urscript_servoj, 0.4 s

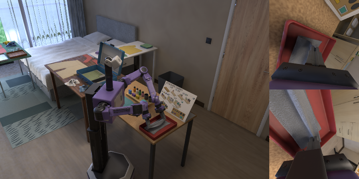R joints 98 -16 62 88 -65 -107 95, 402 73 878, 39 -38 -84, 58 -61 55, 4. L joints 116 61 36 120 -117 -39 -22, 517 241 882, 51 -19 -84, 79 -27 55, 5. Torso joints 774. Base. Camera 714 -1452 2207, -25 82 -51, 96 29 1
servoj([1.7135, -0.2802, 1.0807, 1.5374, -1.1269, -1.8689, 1.6575]) # right
rq_move(245) # right
servoj([2.0301, 1.0636, 0.6327, 2.0859, -2.0366, -0.6735, -0.3800]) # left
rq_move(242) # left
set_torso([0.774])
set_base([0.000, 0.000, 0.0000])

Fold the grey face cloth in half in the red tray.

servoj([1.7346, -0.2686, 1.0688, 1.5717, -1.1610, -1.8342, 1.8207]) # right
rq_move(252) # right
servoj([2.0112, 1.0747, 0.6550, 2.0643, -1.9967, -0.6374, -0.2966]) # left
rq_move(255) # left
set_base([0.000, 0.000, -0.0002])
